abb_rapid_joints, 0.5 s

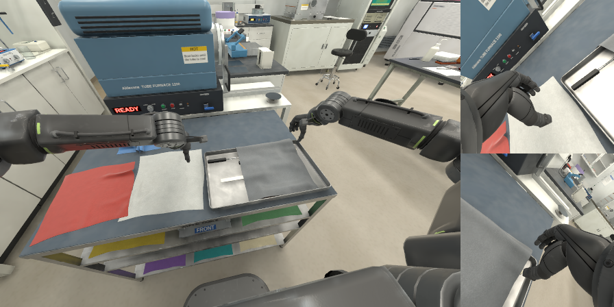R joints 101 70 -107 97 73 -50 33, 571 -380 98, 0 0 -100, 100 1 0, 50, tips 13 8 105, 18 71 105, 4 71 105, -10 71 102, -23 73 92. L joints 106 30 -110 110 60 -70 89, 535 60 109, 0 0 -100, -100 -1 0, 50, tips 13 -8 105, 18 -71 105, 4 -71 105, -10 -71 102, -23 -73 92. Torso joints 612. Base. Camera 132 -17 504, 68 -13 -72, -19 -98 0
T_ROB_R: MoveAbsJ [101.1,70.4,-106.9,96.7,73.2,-50.4,33.3], vmax, fine, tool0;
T_ROB_R: g_MoveTo 50.3;
T_ROB_R: Set_thumb [12.5,8.0,104.7];
T_ROB_R: Set_index [17.6,70.8,105.5];
T_ROB_R: Set_middle [3.5,71.0,105.1];
T_ROB_R: Set_ring [-10.3,71.4,102.2];
T_ROB_R: Set_little [-23.4,72.6,91.9];
T_ROB_L: MoveAbsJ [105.7,29.9,-109.6,110.0,60.3,-70.1,89.4], vmax, fine, tool0;
T_ROB_L: g_MoveTo 49.9;
T_ROB_L: Set_thumb [12.7,-8.0,104.6];
T_ROB_L: Set_index [17.6,-70.5,105.5];
T_ROB_L: Set_middle [3.5,-70.6,105.2];
T_ROB_L: Set_ring [-10.4,-71.1,102.1];
T_ROB_L: Set_little [-23.2,-73.0,91.6];
Set_torso [612.4];
Set_base [0.0,0.0,0.0];

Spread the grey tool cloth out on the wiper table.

T_ROB_R: MoveAbsJ [102.1,68.9,-108.1,104.4,67.3,-53.1,44.1], vmax, fine, tool0;
T_ROB_R: g_MoveTo 50.4;
T_ROB_R: Set_thumb [12.9,7.6,104.6];
T_ROB_R: Set_index [17.6,71.0,105.5];
T_ROB_R: Set_ring [-10.4,70.7,102.2];
T_ROB_R: Set_little [-23.2,72.3,91.9];
T_ROB_L: MoveAbsJ [105.6,29.9,-109.7,109.9,60.2,-70.1,89.5], vmax, fine, tool0;
T_ROB_L: g_MoveTo 50.1;
T_ROB_L: Set_thumb [12.9,-7.7,104.6];
T_ROB_L: Set_index [17.6,-71.0,105.5];
T_ROB_L: Set_middle [3.5,-70.3,105.2];
T_ROB_L: Set_ring [-10.4,-70.9,102.1];
T_ROB_L: Set_little [-22.9,-72.3,92.2];
Set_torso [613.3];
Set_base [10.1,-37.1,0.1];
